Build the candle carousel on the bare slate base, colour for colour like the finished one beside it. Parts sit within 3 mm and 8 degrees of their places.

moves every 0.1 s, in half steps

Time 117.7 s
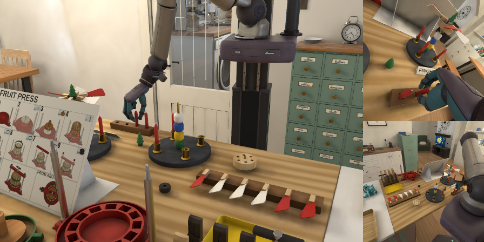C521 R448620569500600500412500453010t515535623i524560625m506560624r490540565l478539559e490487562

Rt500501501i500498501m500498501r500500501l500500501
Rt499497501i500502501m500501500
Rt500504499i499499500m500497499r500500501l500500501
Rt501514494i499495497m500494497r500500497l501500497
Rt502517494i499493497m499493497l501501497
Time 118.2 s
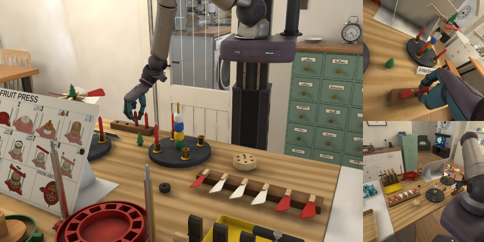C521 R448620569500600500412500453006t516538623i523559625m506559624r490540565l478539558e490487562

R501496502t501516494i499492497m499492497r500500497
R501488502t501514495r500500497l501501498
R503478500t500507498i499495499m500495498l500500498
R503468500m500495498r500500497l500500498
R503458500t500508497i499496499r500501497l500500498
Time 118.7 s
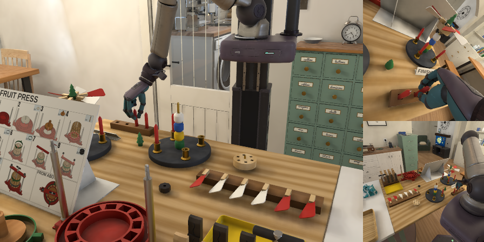C521 R448618569500600500412500453004t516539623i523558625m506558624r490540560l479540555e492484563

R503438500t500509497l500501498
R506416500e543424513
R513390494t500510497i499495499m500494498r500501498l500501498e562402520
R522376486
R542376472
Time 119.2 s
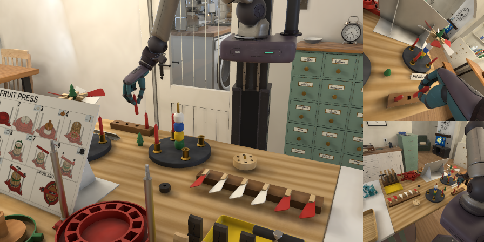C521 R449600568500600500412500453004t516539623i523558625m506558625r490542557l478541552e501467566

R560390459t500511496i499495498r499501499
R582422442t500513495i499494498m500493497
R596454430500502500500t500515494i499493497m500492496
R606482421500508500500t500513495i499494498m500493497r500501499
R609498419500514500500t500510496i499496498m500494497
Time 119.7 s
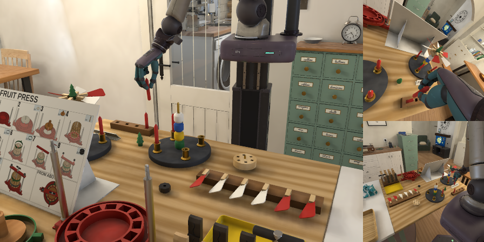C521 R466584556500600500411500454003t516539623i523558625m506558625r490543556l478541551e522452563

R611506420500526500500t500512496i499495498m500493497
R606508424500534500500t500510496i499496498m500494497
R597508432500542500500e636516398
R587508438500546500500t500512495i499495498m500493497e650526405
R576506447500548500500t500514495i499494498m500492497e664540411
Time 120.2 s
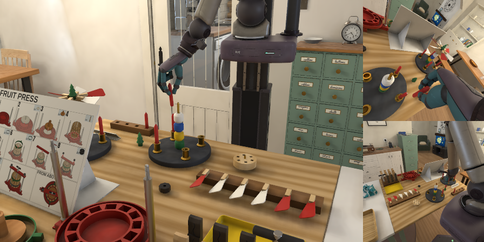C521 R487586540500600500403500477004t516539623i523558625m506558625r490543556l478541551e547454543

R569506451500548500500t500516494i499493498m500491496e679554419
R563506454500548503500t500515494e690574429
R559508455500548503500e694594440
R559514455498548501500e690614454
R557522456498546501500e675628467
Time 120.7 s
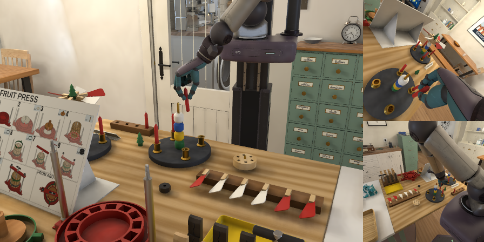C521 R501588530499600500401499512003t516540623i524558625m506558625r490543556l478541551e586469528

R556538457500546500500e649636477
R553554460501542502500e612632483
R539568472500534500500e567612482
R525572483500522500500e531586481
R512558495e507556483
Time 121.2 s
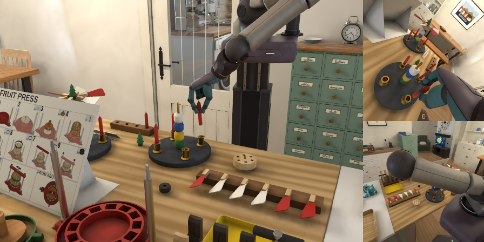C521 R511599523498600500408498539003t516540623i524558625m506558625r490543556l478541551e608495524

R503540500e497532487
R498520501e496514493
R500508503500500500500e497506497
hold
hold
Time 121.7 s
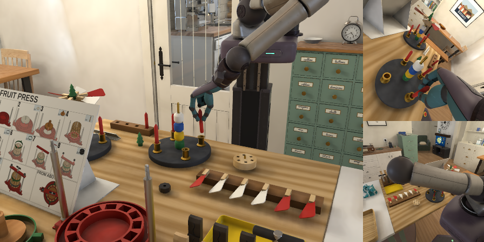C521 R511604522498600500409498541003t516540623i524558625m506558625r490543556l478541551e608499522

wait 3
R497498503
R495498504
hold
R495500504
hold
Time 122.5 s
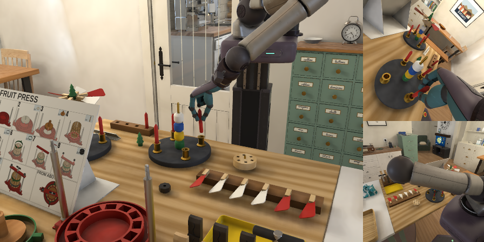C521 R511604522498600500409498541003t516540623i524558625m506558625r490543556l478541551e607499522

hold
Rm499490495
hold
R497508503
R498516504
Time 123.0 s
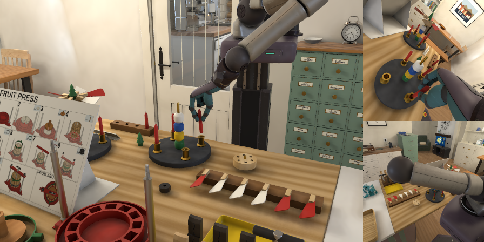C521 R511605523498600500409498541003t516540623i524558625m505558625r490543556l478541551e607499522

R498522504t499512496i499496499m500491496
R498520504t499509497i499497499m501493497
R498520501
R500518500
R501520502501500504500t499510496
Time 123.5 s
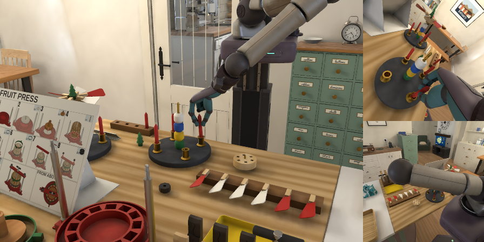C521 R511609523498600500409498541004t516539623i523558625m507558625r490543556l478541551e606502520

R504520502502500506500
R504520502504500507500
R503516500502500506500t499512496m499492496
R500510500501500504500i499496499
hold
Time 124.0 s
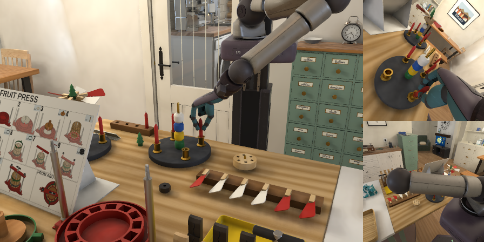C521 R511613522494600502409493541004t516539623i523558625m506558625r490543556l478541551e610509521

Rt500512495m500491496
Ri499495498
Rt500513494m500491495
hold
R500500503t500507498i500498500m500495498
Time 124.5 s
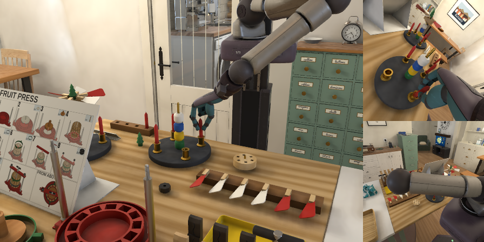C521 R511613522494600502409493541003t516539623i523558625m506558624r490543556l478541551e610510521

Rt500500501i500500501m500500501
Rt500498500i500502500m500502500
Rt500496500i500504500m500504500
R498494501t499493500i500507500m500506500r500499502l500499502
R497480503t499491501i500507500m500507500r500497503l500499504
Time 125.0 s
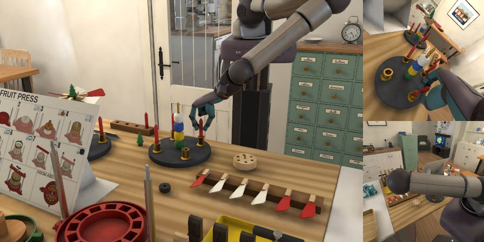C521 R511613522494600502409493541015t516533624i524564626m506563625r490542557l478541552e610510521

R498460504t499494501i500503500m500503500r500498506l500499503
R500446503r500499504l501499505
R491436508500498500500t500496500i500502500m500502500
R477434520r500500502l501499504
R452440539499496498500r500500502
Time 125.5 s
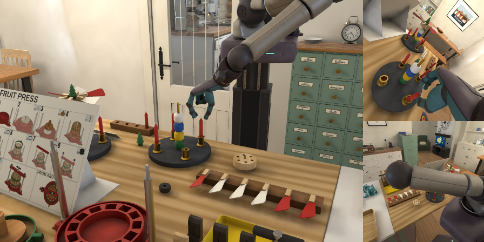C521 R509601524494600502409493540026t515526624i524567625m506568625r490541562l479539558e611501524

R423456561497496497500r500500502
R402472577499494496500r500500502l500500501
R392488586499494496500r500500502
R390496587499494496500r500500502
R391502589497494497500
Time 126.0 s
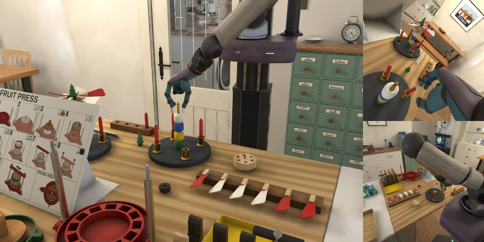C521 R489597539497600501407497536027t515526624i524568625m506568625r490540565l478539559e580483518

R391508589497494497500
R391512589499494498500
R391520589500494497500
R393526587499496496500
R406538578497496497500
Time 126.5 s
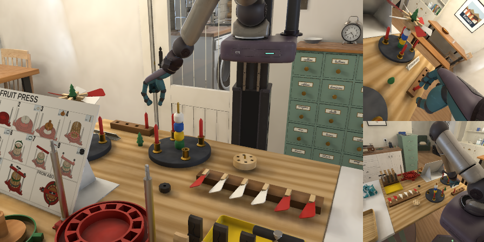C521 R466601557500600501405500532027t515526624i524568625m506568625r490540566l478539559e536473527

R428546560
R455546539499498498500
R480538520
R494524508
hold
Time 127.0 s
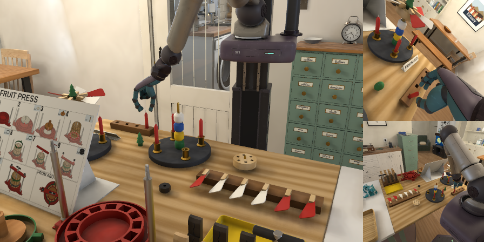C521 R458609563501600500405501531027t515526624i524568625m506568625r490540566l478539559e517478535

hold
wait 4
R503498500
hold
hold
hold
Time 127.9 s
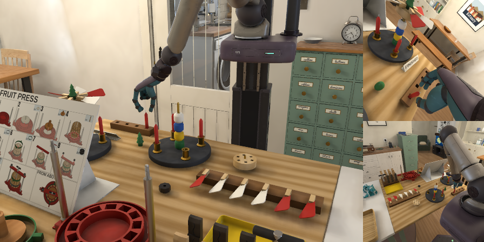C521 R458609563501600500405501531027t515526624i524568625m506568625r490540566l478539559e517478534

R503514500
R503532500500500503500t500504500i500495500m500496500
R503550500
R503556500t500504500m500496500
R501548502m500499500
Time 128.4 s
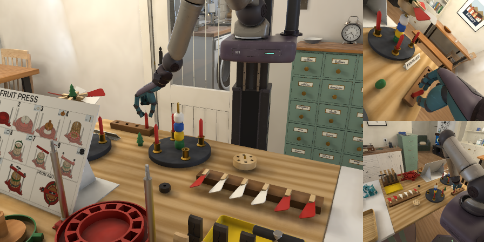C521 R459616563500600500405500531019t515529624i524563625m506564625r490540566l478539559e515485532

R501536502t501508498i499496499m500496499r500500498l501500498
R501520502t500502500i500498500m500499500r500499500l501500500
Rt501508498i499495499m500496499r500500499l500500499
Rt499497501i501502500m500501500r500500501l500500501
Rt499501501i500496500m500496501r500500501
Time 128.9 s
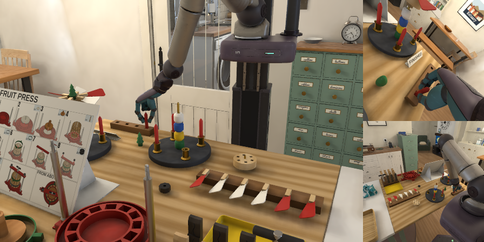C521 R459621563500600500405500531010t516535623i523560625m506561624r490540565l479539559e513490531

hold
Rt500503501
Rt500505500i500495500m500495500
Rt500501500m500494500
Rt500502499i500499500m500499499
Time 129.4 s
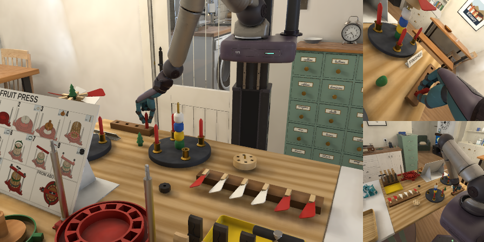C521 R459620563500600500405500531006t515535625i524556626m506557626r490540566l479539559e513489531

Rt501510496i499498498m500497497r500500499l500500499
Rt502519493i499495497m500494496r500500497l501500497
R501498502t502522492i498491496m499491495
R501488502t502519493m499490495r500500497
R501476502r500500497l501500497
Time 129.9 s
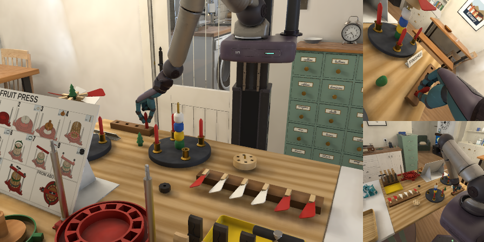C521 R459620563500600500405500531003t515538624i524556625m506557625r490540563l479539557e513489531

R501466502
R500458500r500500497
R495440488500496500500r500500497l500500498
R489424469500492500500
R478422437500484500500
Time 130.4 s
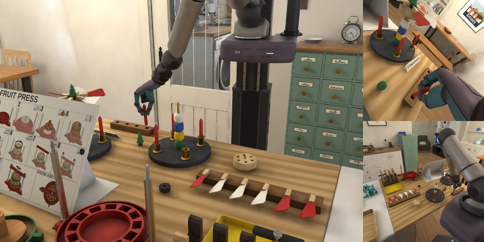C521 R458610561500600500404500529003t515538624i524556625m506557625r490540559l479539553e518480533

R468432408500476500500r500501498l500501499
R460452384500470500500
R455470372500468500500
R457484368498466501500t501517493i498490496r499501499l500501499
R461492367498464501500
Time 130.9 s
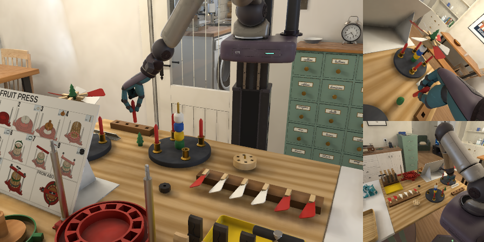C521 R450600538500600500400500510003t515538624i524556625m506557625r490541557l479540552e526475531

R480496367498460501500
R505498369500456500500t501517494r500502499l500501499
R541500380500454503500
R574500396498454501500
R604498421498456501500
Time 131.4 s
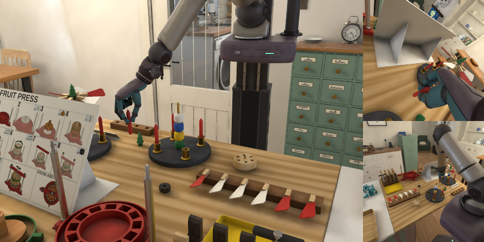C521 R451600513499600500402499482003t515538624i524555625m506557625r490543556l478542551e529476529

R622498442498458501500
R635500460498462501500
R640502472500464500500
R639504477500466500500
R633506480500468500500
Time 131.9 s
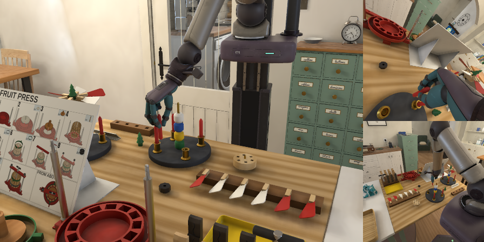C521 R480600501498600500412498452003t515538624i524555625m506557625r490543556l478542551e540470529

R612512485499474498500
R586516489499480498500
R549518495e521512485
R523520499500494500500
hold
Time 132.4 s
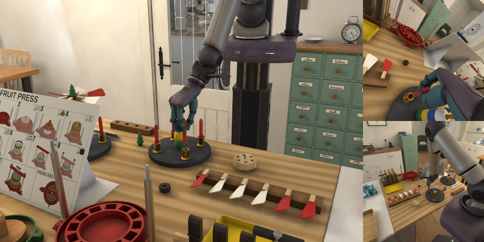C521 R497604499498600499420498440003t515538624i524555625m506557625r490543556l478542551e547470526

R501508502
hold
hold
hold
R501506502
R500514500
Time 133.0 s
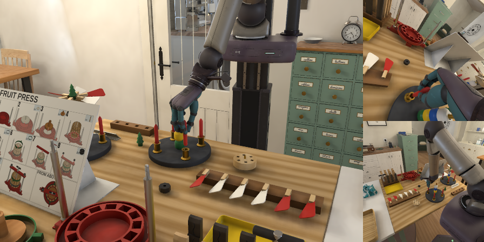C521 R497605499498600499420498440003t515538624i524555625m506557625r490543556l478542551e547471525

R500518500
R498520501
R500518503
R500518503
R501518502
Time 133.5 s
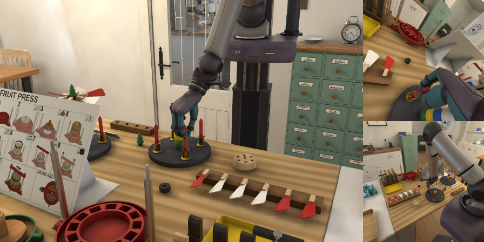C521 R497609498498600499420498440003t515538624i524555625m506557625r490543556l478542551e546475523

R501520502
R501518502
R500516503
R500510503
hold
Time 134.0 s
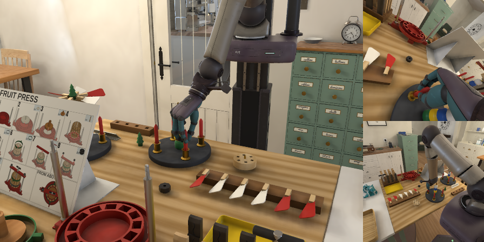C521 R497613498498600499420498440003t515538624i524555625m506557625r490543556l478542551e545478521

hold
hold
Rt501513495i498493497m500492496
R500500503t500504499i499498499m500497499
R500500503500498500500t500499500i500501500m500501500
R500498503t500497500i500503500m500503500
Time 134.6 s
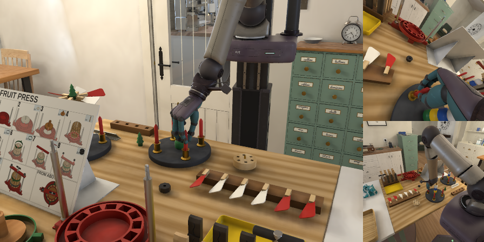C521 R497613498498600499420498440005t515537624i524556625m506558625r490543556l478542551e545479521

R500486503t500495500i500505500m500505500
R498472501t500492500i500509500m500508500r500500503l500498504
R498454501r500499504l500499503
R501446502m500503500r500498507l501498506
R508448501i500501501r500499504
